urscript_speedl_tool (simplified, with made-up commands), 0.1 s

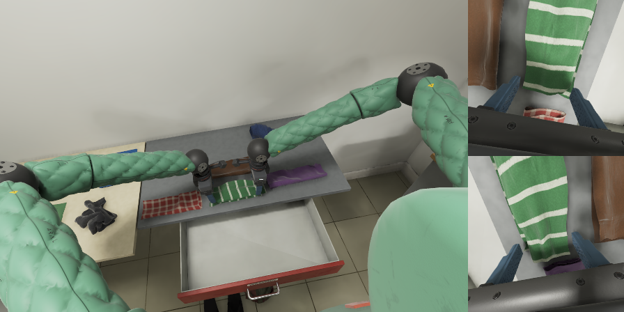R 30 849 576, -6 100 -1, -16 0 99, 81. L -157 849 546, 12 99 2, 16 0 -99, 81. Base. Camera 1645, -6 75 65, 100 7 0

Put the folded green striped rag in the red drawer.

right: speedl(in_tool([0.000, 0.000, 0.000, -0.02, 0.03, 0.00]), a=5)
right: rq_move(51)
left: speedl(in_tool([0.000, 0.000, 0.000, 0.00, 0.00, 0.00]), a=5)
left: rq_move(50)
set_base([0.000, 0.000, 0.00])
